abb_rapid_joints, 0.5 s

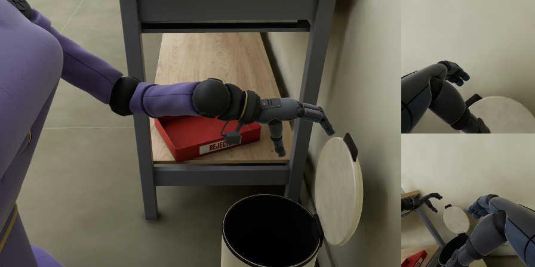R joints 24 69 -34 117 26 17 96, 546 -223 601, 11 96 -26, 98 -6 19, 83, tips 17 -11 104, 26 92 107, 7 92 107. L joints 70 12 -42 93 -13 -63 49, 802 95 663, 59 -2 -81, -81 -1 -59, 83, tips 17 11 104, 26 -92 106, 7 -92 106. Torso joints 15. Camera 595 -554 1145, 0 81 -58, 100 -1 0
T_ROB_R: MoveAbsJ [23.8,68.9,-33.5,116.9,25.6,16.5,96.4], vmax, fine, tool0;
T_ROB_R: g_MoveTo 82.6;
T_ROB_R: Set_thumb [16.7,-10.8,104.2];
T_ROB_R: Set_index [26.3,91.8,106.6];
T_ROB_R: Set_middle [7.2,91.8,106.6];
T_ROB_L: MoveAbsJ [70.0,12.2,-42.2,92.9,-13.1,-62.5,49.1], vmax, fine, tool0;
T_ROB_L: g_MoveTo 82.6;
T_ROB_L: Set_thumb [16.7,11.0,103.8];
T_ROB_L: Set_index [26.3,-91.6,106.5];
T_ROB_L: Set_middle [7.2,-91.6,106.5];
Set_torso [15.4];

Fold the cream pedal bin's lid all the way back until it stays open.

Stop;
